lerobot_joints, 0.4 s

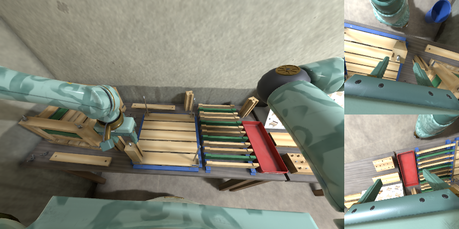R joints 89 -5 72 111 36 138 22, 314 -515 1147, 0 0 -100, 0 100 0, 110. L joints 111 50 -120 136 109 -84 109, 320 196 1026, 0 0 -100, -1 100 0, 66. Torso joints 403. Base. Camera 121 3 1435, 64 3 -77, 5 -100 0
{"right_j1.pos": 89.5, "right_j2.pos": -5.0, "right_j3.pos": 72.2, "right_j4.pos": 110.9, "right_j5.pos": 35.6, "right_j6.pos": 138.0, "right_j7.pos": 22.0, "right_grip.pos": 100, "left_j1.pos": 110.6, "left_j2.pos": 49.6, "left_j3.pos": -119.5, "left_j4.pos": 135.7, "left_j5.pos": 109.5, "left_j6.pos": -83.8, "left_j7.pos": 108.6, "left_grip.pos": 60, "t1.pos": 403.1, "forward.pos": 0.0, "left.pos": 0.0, "turn_left.pos": 0.0}

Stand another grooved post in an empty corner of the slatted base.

{"right_j1.pos": 89.5, "right_j2.pos": -4.9, "right_j3.pos": 72.2, "right_j4.pos": 110.8, "right_j5.pos": 35.7, "right_j6.pos": 138.0, "right_j7.pos": 22.0, "right_grip.pos": 100, "left_j1.pos": 111.0, "left_j2.pos": 60.4, "left_j3.pos": -119.9, "left_j4.pos": 128.9, "left_j5.pos": 112.1, "left_j6.pos": -87.0, "left_j7.pos": 90.7, "left_grip.pos": 60, "t1.pos": 403.0, "forward.pos": 0.0, "left.pos": 0.0, "turn_left.pos": 0.0}
